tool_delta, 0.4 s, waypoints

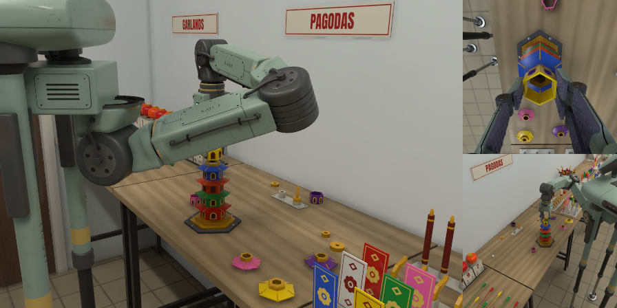R -47 293 1102, 0 100 0, 83 0 55, 41. Base. Camera 507, 0 27 96, 100 -1 0

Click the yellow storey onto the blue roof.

R501501522500500500491 B500500500
